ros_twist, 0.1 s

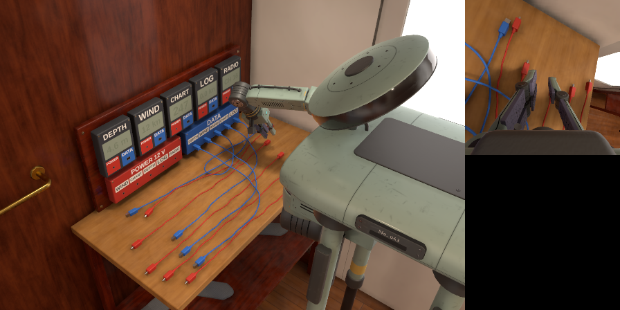R 633 -424 893, -15 -54 -83, -91 -25 33, 20. Base. Camera -122 740 1832, 50 -62 -61, -78 -62 0

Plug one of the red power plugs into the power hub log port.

twist: {linear: {x: -0.045, y: -0.131, z: -0.052}, angular: {x: 0.63, y: -0.65, z: -0.63}}
gripper: {position: 0.020}
cmd_vel: {linear: {x: 0.000, y: 0.000}, angular: {z: 0.00}}
